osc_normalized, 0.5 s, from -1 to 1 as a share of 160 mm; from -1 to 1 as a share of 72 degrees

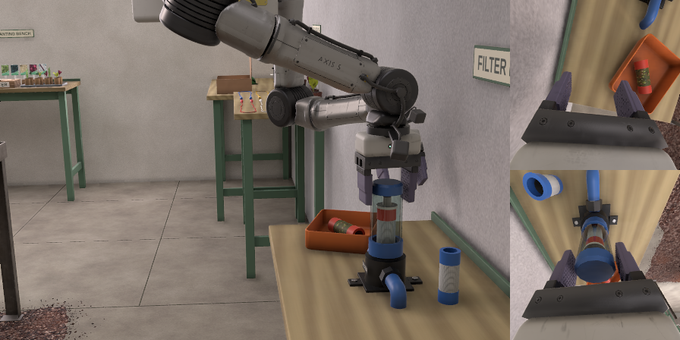R 559 -144 156, 0 0 -100, -62 -79 0, 62. L 433 133 113, 45 -38 -80, -65 -76 0, 70. Camera 1117 -1081 445, -66 72 -22, 74 67 -2

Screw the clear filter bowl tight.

[0.002, 0.000, 0.001, 0.000, 0.000, 0.005, 0.15, 0.000, 0.000, 0.000, 0.000, 0.000, 0.000, -0.49]
